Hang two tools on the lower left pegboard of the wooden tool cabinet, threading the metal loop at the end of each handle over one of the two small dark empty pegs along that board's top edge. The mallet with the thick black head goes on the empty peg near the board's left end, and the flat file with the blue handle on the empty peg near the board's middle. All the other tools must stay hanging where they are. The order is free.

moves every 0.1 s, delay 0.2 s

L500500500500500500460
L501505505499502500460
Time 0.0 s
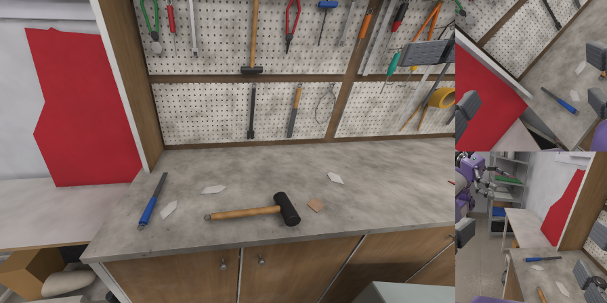C529 R541491281404507525526501597128e628566267 L427499278531529590582539459128e359551229

L504514513498506499460
L507522520496510498500
L508527525495513498460
L511531528495514499460
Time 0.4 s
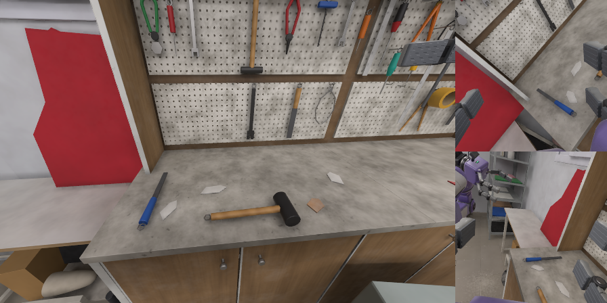C529 R541491281404507525526501597128e628566268 L428505283539532586579537451110e360557230

L514534529495515499469
L517536529495516500500
L519537529496516500500
L522536528496515502500
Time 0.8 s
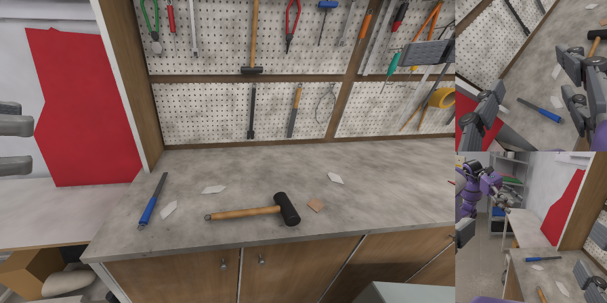C529 R541491281404507526526501597128e628566267 L434519296558537572566531431060e364571233

L525535527496515503500
L527534525496514504500
L530534523497512505500
L532533521497511507500
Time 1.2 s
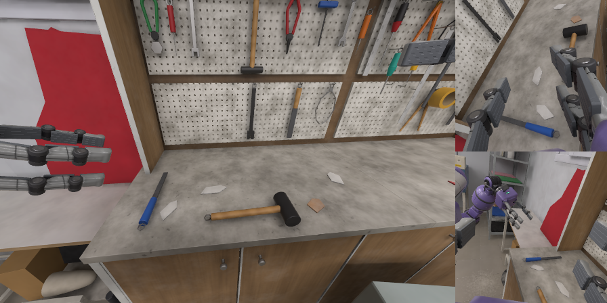C529 R541491281404507526526501597128e628566267 L445535308571544555547528416060e366576238

L534532519497510508500e504491526
L536530517497509509500e506488531
L538529516498508510500e508485535
L539527514498506511500e511482540
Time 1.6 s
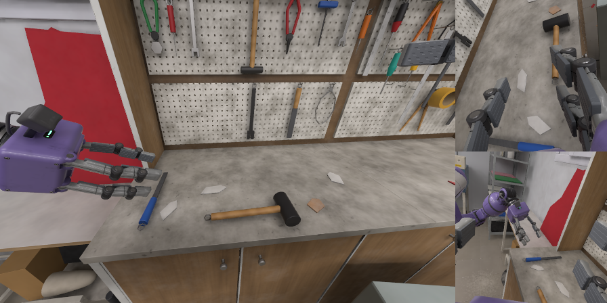C529 R541491281404507526526501597128e628566267 L460549316573554541530528409060e368572249

L541526512497504512500e517483546
L543523510497503513500e525484552
L544522509497502514500e532485555
L544521508497501515500e540486557
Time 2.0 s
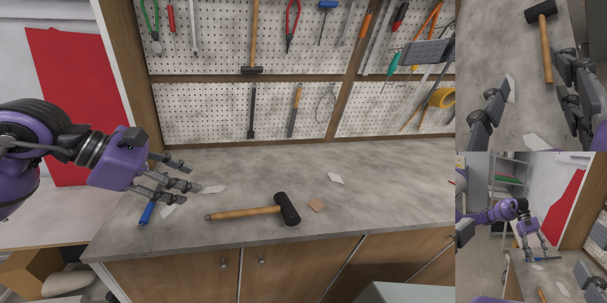C529 R541490280404507526526500597128e628566267 L479561322565569533517529406060e376566269

L545519507496500516500
L545518505496498516500
L545517504496497516500
L543515503496497516500
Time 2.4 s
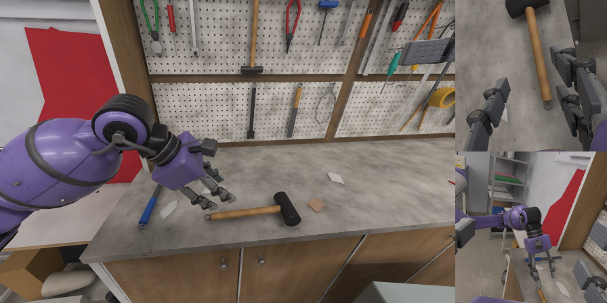C529 R541490280404507526526501597128e628566267 L501571324545585527510526404060e396559293

L540512502496496515500
L534510502496496513500
L527508501497497510500e543484516
L517505500498498506500e526486509
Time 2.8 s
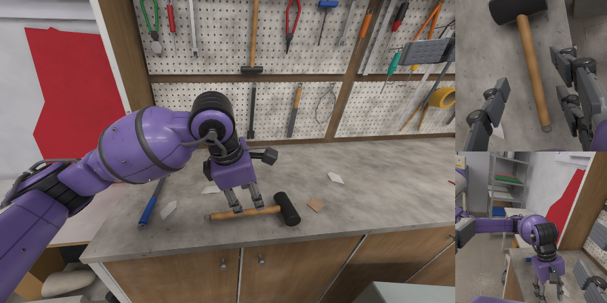C529 R541490280404507525526501597128e628566267 L515576325526594523510522403060e422552308

L507501500e510492503
L501500500500500500500
hold
hold
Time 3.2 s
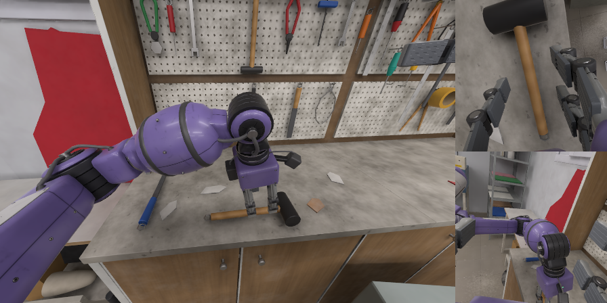C529 R541491281404507525526501597128e628566267 L520578326520596522510521403060e429548311

L502506503
L505515506500500500478
L507524508
L509528510
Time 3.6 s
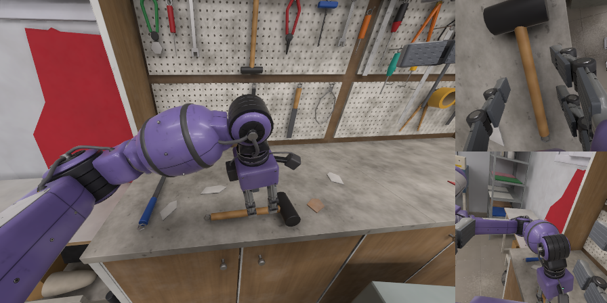C529 R541491281404507525526501597128e628566268 L522582327519596522510520403060e430550311

L508528509
L506524507
L505519505
L504514503
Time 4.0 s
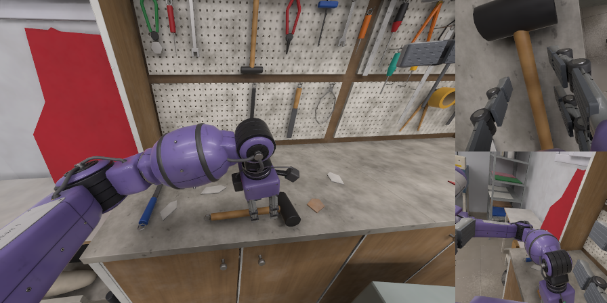C529 R541491281404507525526501597128e628566267 L525594331519596522510520403038e431556310

L502509502
hold
hold
hold
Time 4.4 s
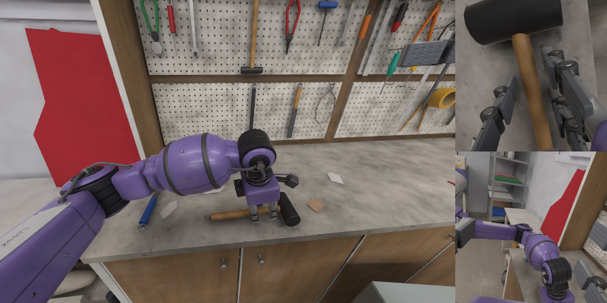C529 R541491281404507525526500597128e628566268 L526596332519596522510520403038e432558310

L500502501500500499490
hold
hold
L500502501501500500500
